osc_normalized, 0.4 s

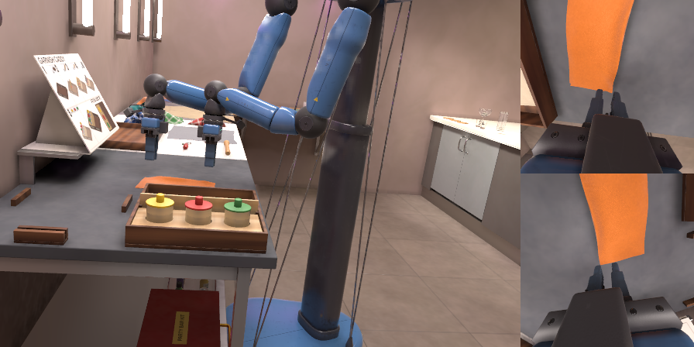R 525 -155 929, 5 10 -99, 49 87 11, 18. L 358 -64 929, 5 10 -99, -48 -87 -11, 18. Base. Camera 857 1257 1286, -44 -86 -26, -90 43 10

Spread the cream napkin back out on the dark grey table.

[-0.001, -0.002, 0.000, 0.000, 0.000, 0.000, 0.61, -0.001, -0.002, 0.000, 0.000, 0.000, 0.000, 0.62, 0.044, 0.117, 0.021]
